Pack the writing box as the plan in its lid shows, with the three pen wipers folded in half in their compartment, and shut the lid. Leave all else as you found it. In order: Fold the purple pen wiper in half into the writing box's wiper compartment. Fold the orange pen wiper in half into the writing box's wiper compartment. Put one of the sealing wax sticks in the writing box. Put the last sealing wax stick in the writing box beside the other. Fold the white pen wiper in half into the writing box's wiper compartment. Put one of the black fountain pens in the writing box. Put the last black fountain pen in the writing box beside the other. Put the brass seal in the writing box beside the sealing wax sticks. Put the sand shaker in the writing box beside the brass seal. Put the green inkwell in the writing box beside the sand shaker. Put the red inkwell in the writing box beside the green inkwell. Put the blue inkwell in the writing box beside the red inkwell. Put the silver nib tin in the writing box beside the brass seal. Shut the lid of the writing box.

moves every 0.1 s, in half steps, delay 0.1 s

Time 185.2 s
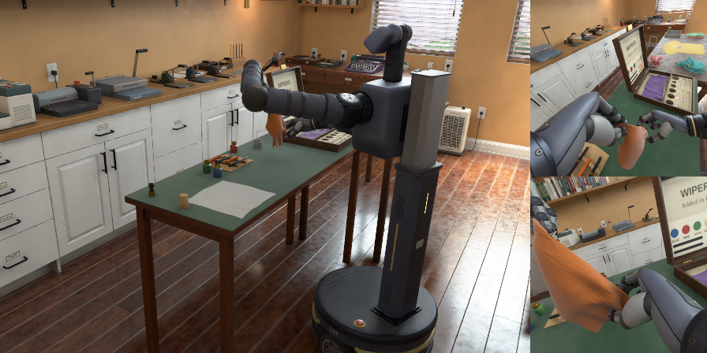C522 R524653770425558468453487587016t515529625i524560626m506559626r490540566l478539559e643658792 L508614760548587514529500404000t516463625i524452625m506453625r490457556l478458551e494586651

Rt500505500i500494500m500494500
Rt500506500i500494500m500494500
Rt500506500i500494500m500494500
Rt500506499i499494499m500494499
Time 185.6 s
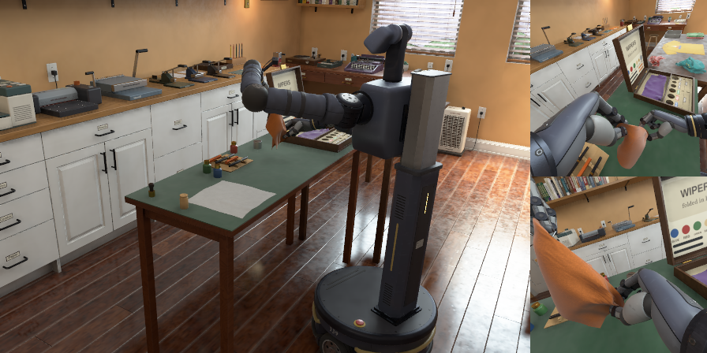C522 R524653770425558468453487587002t515536625i524553626m506552626r490540566l478539559e643658792 L508614760548587514529500404000t516463625i524452625m506453625r490457556l478458551e494586651

Rt500506499i499494498m500495499
Rt500507499
Rt501512496i498494498m499494497r500500499
Rt502524491i496489496m498488493r500500497l501500498
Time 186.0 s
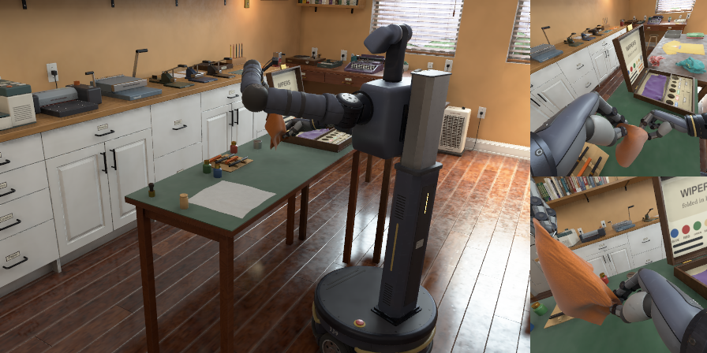C522 R524653770425558468453487587000t515536625i524551626m507551627r490540566l478539559e643658792 L508614760548587514529500404000t516463625i524452625m506453625r490457556l478458551e494586651

Rt503533485i495484493m498483490
Rr500500497l501501497
Ri496483493r500500497
Rr500500497l500500498
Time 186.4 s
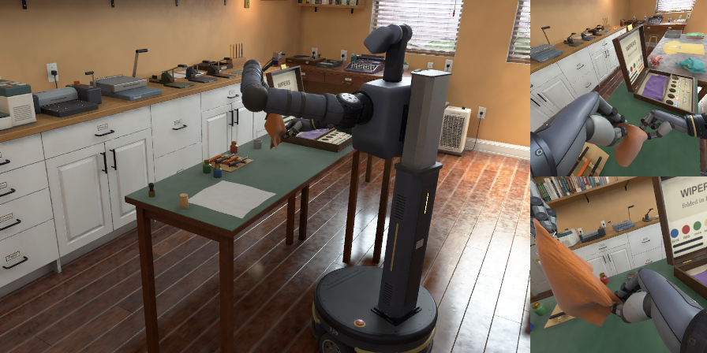C522 R524653770425557468453487587000t515536625i522551626m505549626r490540562l479540556e643658792 L508614760548587514529500404000t516463625i524452625m506453625r490457556l478458551e494586651

Rr500500497l500500498
Rm499484490l500500498
Ri493487494r500501497l500501498
Rl500501498
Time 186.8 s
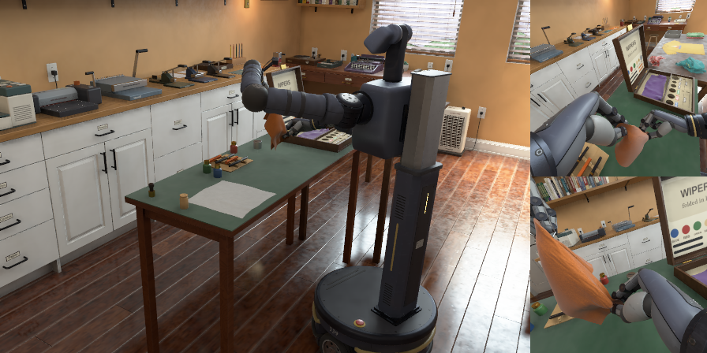C522 R524653770425557468453487587000t515536625i526548625m506549626r490540559l478540553e643658792 L508614760548587514529500404000t516463625i524452625m506453625r490457556l478458551e494586651

Rt504534485l500501498
Rr500501499l500501498
hold
Rr499501499
Rr499501499
Rr500501499
R502500501r500501499
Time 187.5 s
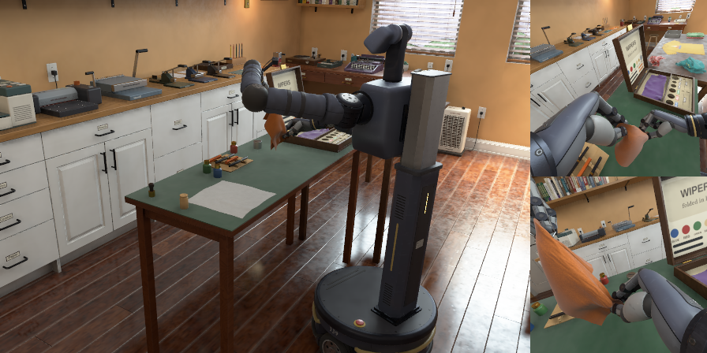C522 R524653770425558468453487587000t515536625i525548625m506549626r490542556l478542551e643658792 L508614760548587514529500404000t516463625i524452625m506453625r490457556l478458551e494586651

R503498505501498498500 L501500498500498500500
R505496509502496494500e502482520 L501504498500496503500
R509494518505494491500e503472531 L504506498499494504500
R512492523507492488500e505466535 L505510497499490504500
